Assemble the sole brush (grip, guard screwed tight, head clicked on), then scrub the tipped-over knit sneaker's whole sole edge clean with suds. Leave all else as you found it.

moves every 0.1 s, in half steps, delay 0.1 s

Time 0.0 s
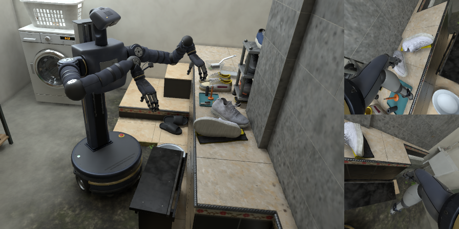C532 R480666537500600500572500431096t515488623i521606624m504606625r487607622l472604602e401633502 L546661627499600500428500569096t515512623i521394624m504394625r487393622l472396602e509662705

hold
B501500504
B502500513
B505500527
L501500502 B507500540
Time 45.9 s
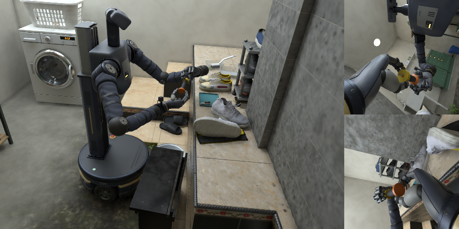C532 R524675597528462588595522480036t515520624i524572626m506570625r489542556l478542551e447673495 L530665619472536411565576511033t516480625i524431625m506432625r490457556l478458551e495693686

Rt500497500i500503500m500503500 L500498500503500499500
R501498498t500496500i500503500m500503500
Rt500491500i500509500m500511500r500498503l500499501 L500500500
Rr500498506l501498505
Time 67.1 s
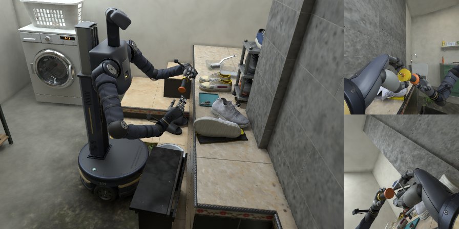C532 R519681581528463588567442454056t515511625i523582625m506582625r490540566l479539560e446680498 L531663620473538412451573547032t516479625i525430625m506434624r490457556l478458551e476699713

L544492552540462546500
L555504557549452549500
L560514555552448548500
L566520557554446548500
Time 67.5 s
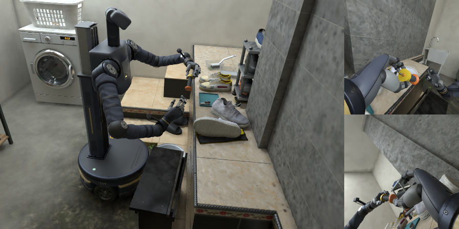C532 R519680581528463588567442454056t515511625i523582625m506582625r490540566l479539560e446680498 L542664632482556420418536544032t516479625i525430625m506434624r490457556l478458551e478679732

L572522558557444552500
L577522562556454543500
L576522560554472529500
L574522559547508504500
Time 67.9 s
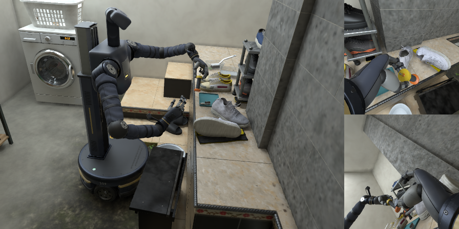C532 R519681581528463588567442454056t515511625i523582625m506582625r490540566l479539560e446680498 L557669645484580442402492517032t516479625i525430625m506434624r490457556l478458551e488662734

L571522560537548482500
L569524562532568472500
L571524562529572467500
L569524560529574467500
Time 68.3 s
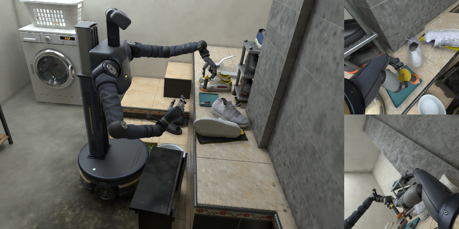C532 R519681581528463588567442454056t515511625i523582625m506582625r490540566l479539560e446680498 L573675660481594473412496548032t516479625i525430625m506434624r490457556l478458551e496657726

L564528558529572469500
L550542547522556476500i496522493m499519492
L533560534516536482500
L517572518507518490500
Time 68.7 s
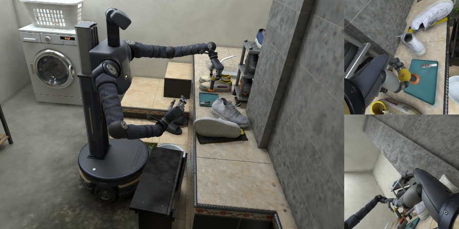C532 R519681581528463588567442454056t515511625i523582625m506582625r490540566l479539560e446680498 L586683672493600497442499582032t516479625i524430625m505434624r490457556l478458551e503654716

L506574506503506497500
L500556500
L500532500
L499516502
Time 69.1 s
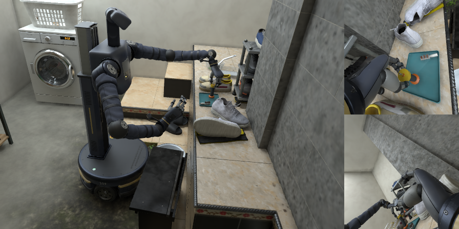C532 R519681581528463588567442454056t515511625i523582625m506582625r490540566l479539560e446680498 L587697674496600500447498585032t516479625i524430625m504434625r490457556l478458551e503660714

L500508500t503458482i497522492
hold
L500506500500500500500
hold
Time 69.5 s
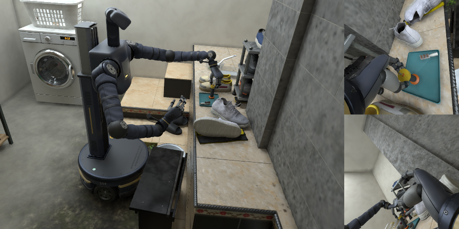C532 R519680581528463588567442454056t515511625i523582625m506582625r490540566l479539560e446680498 L588698674497600500447498585032t516479624i524430625m504434625r490457556l478458551e503661714

L499504502
Lt502464487i498519494m501516493
Lt500484497i499508499m501507498
Lt500501500i500499500m499500500
Lt500501500i500498500m499498500
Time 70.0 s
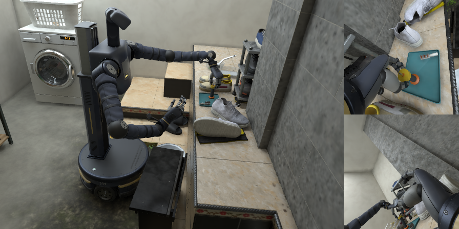C532 R519680581528463588567442454056t515511625i523582625m506582625r490540566l479539560e446680498 L588698674497600500447499585033t516480624i524430625m505434625r490457556l478458551e503661714

Lt500502500i500497500m499497500
L499504502t500503500i500496500m500496500
Lt500506499i500493499m501492500r500502503l500501503
Lt499503500i500495500r500503504
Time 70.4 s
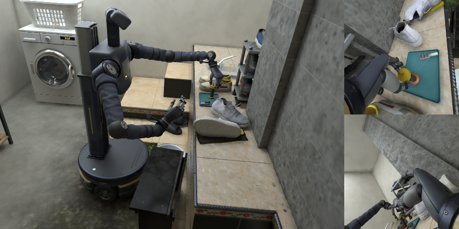C532 R519681581528463588567442454056t515511625i523582625m506582625r490540566l479539560e446680498 L588699674496600500447498585039t516483625i524426626m504430625r490457556l478458551e503661714

Lt499500500i500499500m502495500r500502506l501502506
Lr500500504l501501503
L500498500r500500503l500500503
L500486500t500499500r500500502l500500502
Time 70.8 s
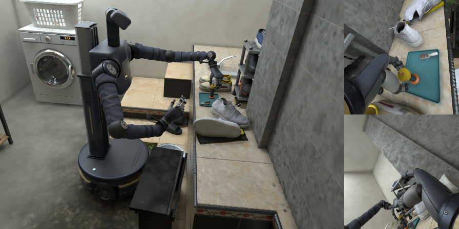C532 R519681581528463588567442454056t515511625i523582625m506582625r490540566l479539560e446680498 L587699674496600500447498585047t515485624i524422625m506423625r490460562l478460556e503661714

L499468497t500497500i500502500m500502500r500500504l501501503
L490446484500506500500t500495500i500505500m500504500r500500503
L482430465501516498500t500495500i500505500m500504500
L466446435501528498500t500495500i500505500m500504500e509482490
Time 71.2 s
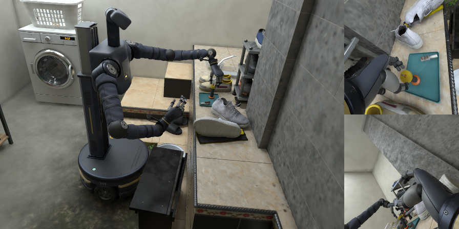C532 R519681581528463588567442454056t515511625i523582625m506582625r490540566l479539560e446680498 L587692673496600500448499585042t515482624i524425625m506425625r490460566l479461559e503659714

L452478407499538497500t500499500i500501500m500501500e507500485
L447516402499540497500t501487498i499506499m500506499r500500498l500500499e506516481
L452540412499536497500t500498500i500501500m500501500r501500500l500500501e503528478
L471570447501524498500t500488498i499506499m500506499r500500499l500500499
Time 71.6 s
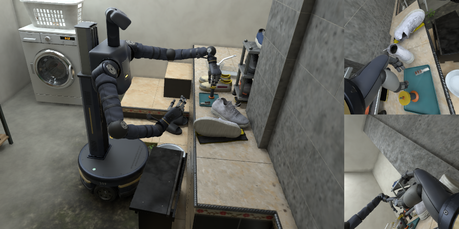C532 R519681581528463588567442454056t515511625i523582625m506582625r490540566l479539560e446680498 L578687655499600500471500596032t516477624i524430625m506429625r490460566l479461559e505658712

L490594480t499505501i500498501m500499501r500500501l500500501
L498586499
L499558502m500497501
L500528500
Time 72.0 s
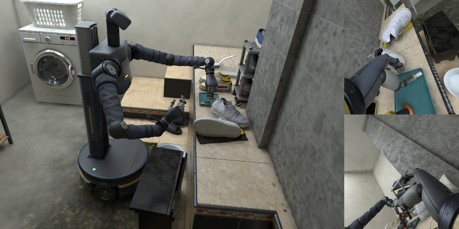C532 R519681581528463588567442454056t515511625i523582625m506582625r490540566l479539560e446680498 L574704648500600501481499598028t515474624i523431626m506431625r490460566l479461560e504667709

hold
hold
hold
hold
L499516502498500499500
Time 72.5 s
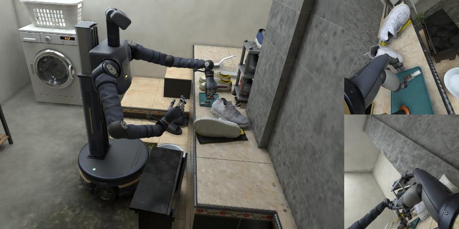C532 R519681581528463588567442454056t515511625i523582625m506582625r490540566l479539560e446680498 L574708648500600501481499598032t515477625i523430626m506430625r490460566l479461560e503668708

L501532504
L501536504
L501532503
L499530502
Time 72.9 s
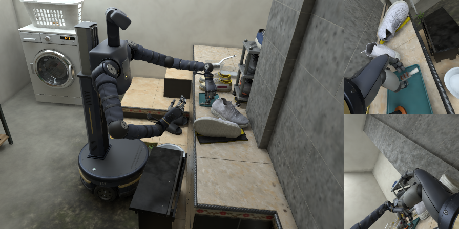C532 R519681581528463588567442454056t515511625i523582625m506582625r490540566l479539560e446680498 L574714649500600500481500598032t515477625i523430626m506430625r490460566l479461560e502671708

L498526499
L500520500
L500512500
hold
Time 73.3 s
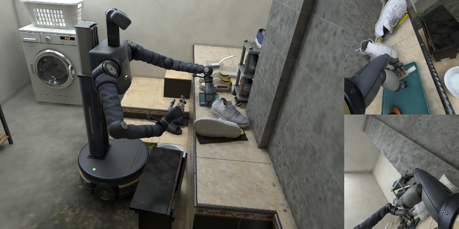C532 R519681581528463588567442454056t515511625i523582625m506582625r490540566l479539560e446680498 L574719649500600500481500598032t515477625i523430626m506430625r490460566l479461560e502673707

hold
Lt500494500i500506500m500504500
Lt500493500m500505500
Li500507500m500505500
Lt500495500i500507500m500505500
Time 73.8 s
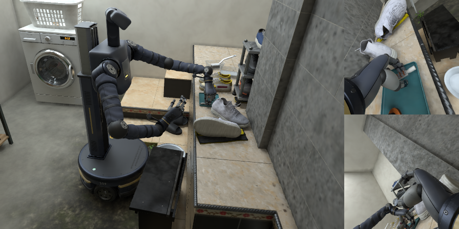C532 R519681581528463588567442454056t515511625i523582625m506582625r490540566l479539560e446680498 L574719649500600500481500598025t515473625i523434626m506433625r490460566l479461560e501673707

Lt500495500i500507500m500505500
Lt500495500i500508499m500505500
Lt500500499i500504499m500503500
Lt501486495i499509497m500506497r500500499l500500499
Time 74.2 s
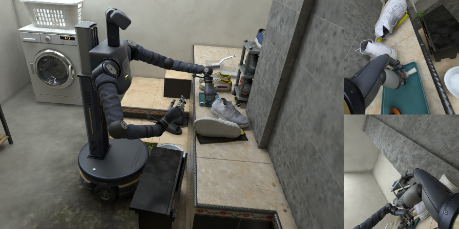C532 R519681581528463588567442454056t515511625i523582625m506582625r490540566l479539560e446680498 L574719649500600500481500598015t515469625i524439627m506438626r490460566l479461560e502673707

Lt503473489i498514494m499511494r500500497l501500497
Lt505463483i497518492m499515492
Lt505465484r500500497l501499497
Lr500500497l501500497
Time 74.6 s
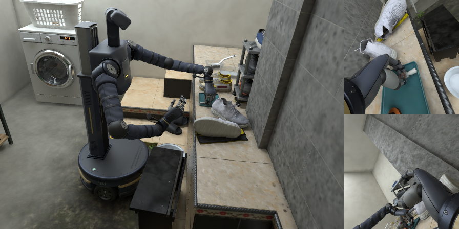C532 R519681581528463588567442454056t515511625i523582625m506582625r490540566l479539560e446680498 L574719649500600500481500598012t514468624i525442625m506439625r490460564l479461558e501673707

L500500500i495517493l501500498
Lr500500497l500500498
hold
L500498500t506463481i496520491m499517491r500499497l500500498
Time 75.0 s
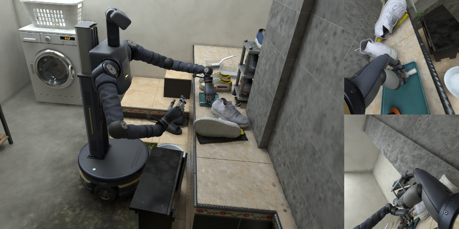C532 R519680581528463588567442454056t515511625i523582625m506582625r490540566l479539560e446680498 L574719649500600500481500598012t514467624i524441626m506439625r490460560l479461555e501673707

L500486500t507460479i496521490m499518490l500499498
L500470500i495522490r500499498l500499498
L501442504499502497500t507460478
L499422508499504491500t507459478i493520491r499499499l500499499
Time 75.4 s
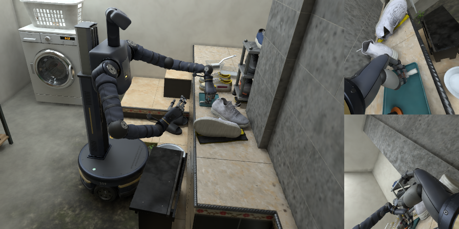C532 R519681581528463588567442454056t515511625i523582625m506582625r490540566l479539560e446680498 L574716649500600500481500598011t514467624i527443625m505440624r490459558l479460552e502672708

L497416516495508469500t509458477e481480555
L494420525492512445500e457490583
L490424532491514436500i491519491r500499499l500499499e444502585
L490428532491516434500e440504576
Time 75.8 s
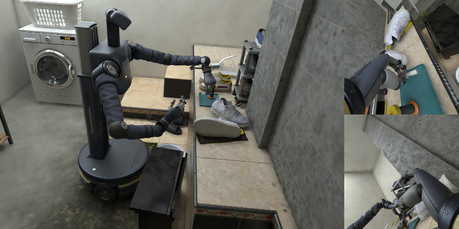C532 R519681581528463588567442454056t515511625i523582625m506582625r490540566l479539560e446680498 L574699652523597496488507599011t513468624i529444625m505440624r490458557l478459551e497668719

L494430532491516434500
L495434534491516434500
L501446538491516434500i498524489m501516492r500499500
L508460542491516436500
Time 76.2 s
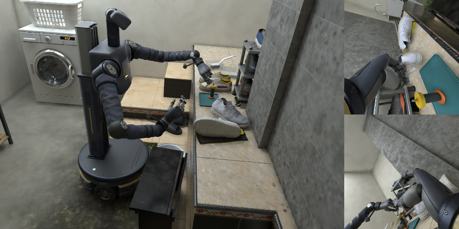C532 R519681581528463588567442454056t515511625i523582625m506582625r490540566l479539560e446680498 L574682659566574486505515599011t516467624i521440626m504442623r490457556l478458551e484669734

L516480543491516436500
L523494545491516434500t505460478m500515493e459586477
L529504549491516434500e470620434
L529514547492514439500e487606421
